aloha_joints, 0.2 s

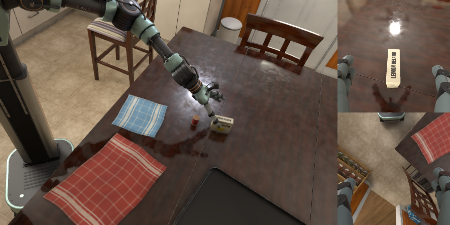R joints 108 -23 6 7 -112 -66, 623 11 1387, 0 0 -100, 0 100 0, 126, tips 0 -75 146, 12 74 147, -12 74 147. L joints -16 72 63 33 -31 155, 412 859 1032, 41 65 -64, 85 -53 0, 126, tips 0 75 145, 12 -74 147, -12 -74 147. Torso joints 863. Camera 989 332 1812, -59 30 -75, 34 93 11
[-0.282, 1.259, 1.101, 0.571, -0.539, 2.701, 1.00, 0.000, 0.075, 0.145, 0.012, -0.074, 0.147, -0.012, -0.074, 0.147, 1.879, -0.395, 0.107, 0.127, -1.961, -1.145, 1.00, 0.000, -0.075, 0.146, 0.012, 0.074, 0.147, -0.012, 0.074, 0.147, 0.863]

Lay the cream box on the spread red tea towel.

[-0.278, 1.257, 1.100, 0.572, -0.541, 2.697, 1.00, 0.000, 0.075, 0.145, 0.012, -0.074, 0.147, -0.012, -0.074, 0.147, 1.879, -0.395, 0.108, 0.126, -1.962, -1.145, 1.00, 0.000, -0.075, 0.146, 0.012, 0.074, 0.147, -0.012, 0.074, 0.147, 0.863]
